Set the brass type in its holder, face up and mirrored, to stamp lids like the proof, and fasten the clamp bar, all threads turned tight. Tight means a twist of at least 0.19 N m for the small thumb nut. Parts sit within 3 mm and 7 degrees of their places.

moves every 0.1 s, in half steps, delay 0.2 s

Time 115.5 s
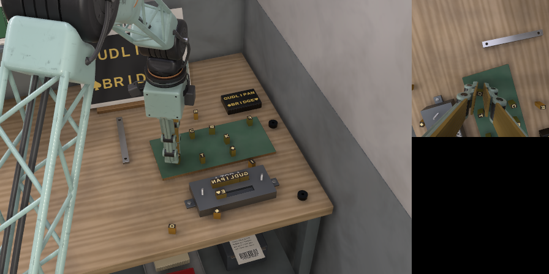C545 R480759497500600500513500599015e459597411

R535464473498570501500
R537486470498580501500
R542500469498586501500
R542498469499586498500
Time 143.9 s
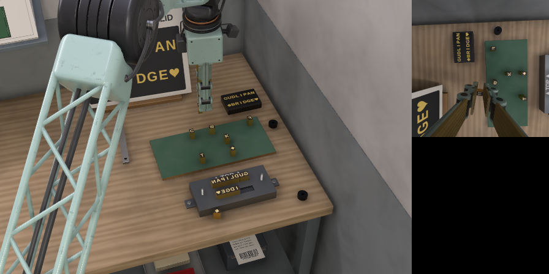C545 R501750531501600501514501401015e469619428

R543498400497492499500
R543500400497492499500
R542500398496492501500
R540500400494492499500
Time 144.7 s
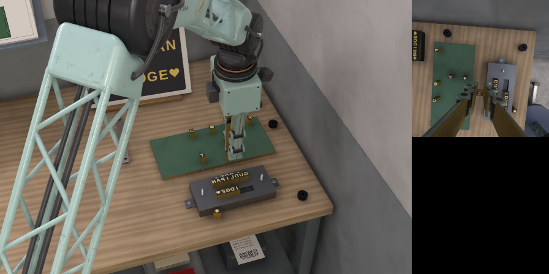C545 R519750487500600502526502403015e478595402

R523508445494496499500
R513510467496496498500
R505508487
hold
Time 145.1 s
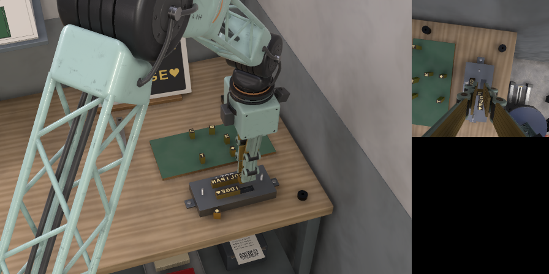C545 R525751472500600501530501404015e482590393

hold
hold
R501500502
hold
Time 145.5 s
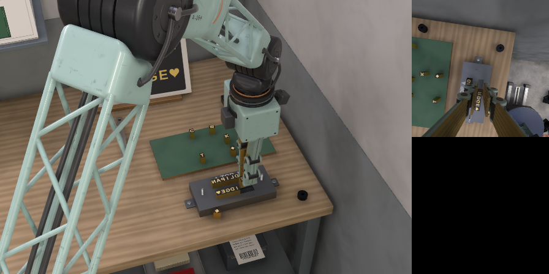C545 R525751471500600500530500405015e482590393

R501500502
R501500502
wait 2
R500504500
R502510499
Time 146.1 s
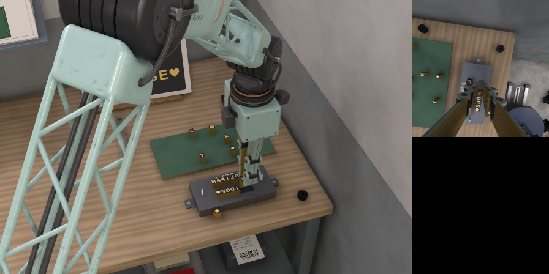C545 R526752472500600500530500405015e482590393

R500518500501500502500
R499522498
R499520498
R499516498
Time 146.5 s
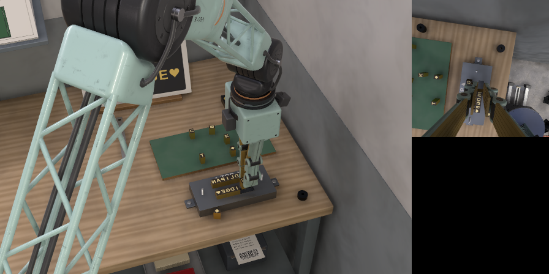C545 R526754472500600500530500405015e483591394

R497512499
R497510499
R497508499
R499508498
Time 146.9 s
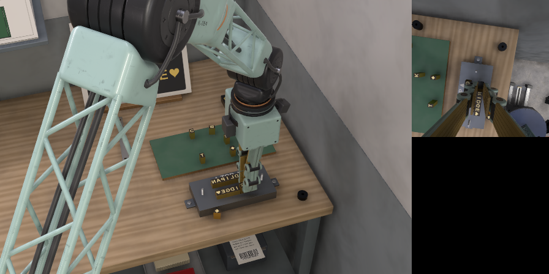C545 R525757471500600500530501405015e484593396

hold
hold
R500500500
hold
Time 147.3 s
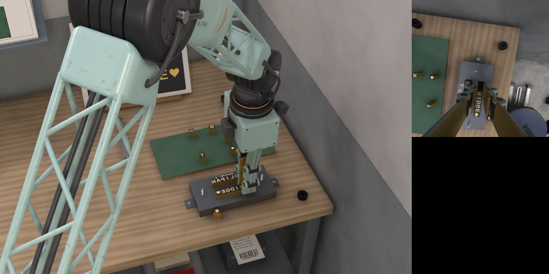C545 R525759471500600501530501405015e484593396

hold
hold
R500500500500500500510
R500500500500500500506
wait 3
